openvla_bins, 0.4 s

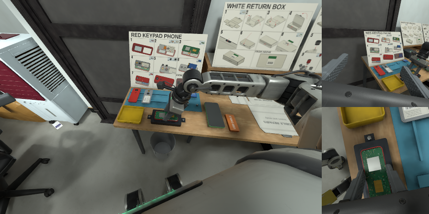R 25 33 504, -37 56 74, 11 -77 63, 43. L -392 -48 252, 56 -59 58, 81 52 -27, 110. Base. Camera 1247, 0 -64 -77

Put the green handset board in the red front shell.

128 128 128 128 128 128 135 128 128 128 128 128 128 255 128 128 128
